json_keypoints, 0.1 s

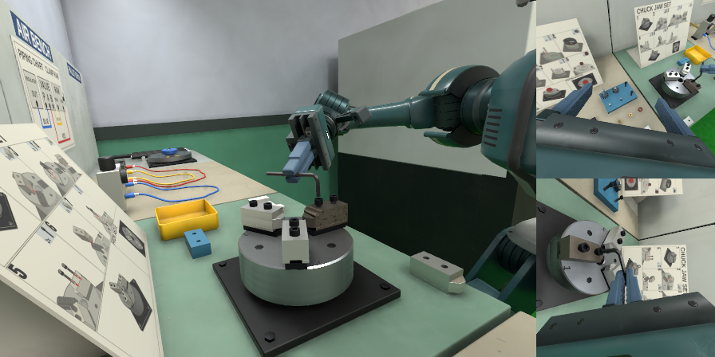R 499 -76 164, 62 64 -45, 36 28 89, 5. L 393 318 318, 76 -25 -60, -40 -91 -13, 110. Base. Camera 624 343 263, -19 -95 -24, -98 21 -6
{"right": {"points": [425.5, -153.4, 218.1, 494.8, -79.8, 152.4, 504.1, -72.7, 174.9]}, "left": {"points": [302.5, 347.3, 390.3, 367.2, 258.7, 309.3, 419.6, 376.4, 326.5]}, "base": [0.0, 0.0, 0.000]}

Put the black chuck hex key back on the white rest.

{"right": {"points": [425.2, -163.5, 239.4, 493.6, -92.9, 169.8, 503.7, -88.9, 186.8]}, "left": {"points": [302.3, 347.4, 390.5, 367.1, 258.7, 309.4, 419.4, 376.4, 326.7]}, "base": [-0.1, 0.0, 0.000]}
